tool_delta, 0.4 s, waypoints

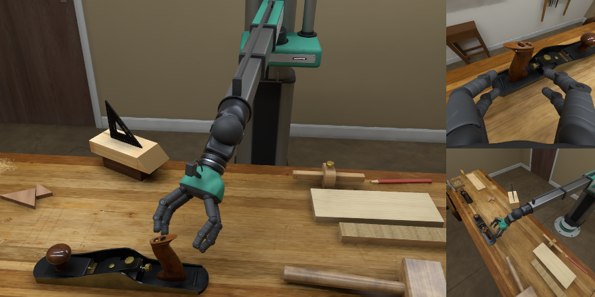R -85 609 641, -38 60 -70, -88 0 48, 78, tips 18 -47 147, 18 47 147, -18 47 146, -18 -47 147. Camera 685, 0 53 85, 100 0 0

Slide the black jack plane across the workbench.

R541501556t500500500i500500500m500500500r500500500
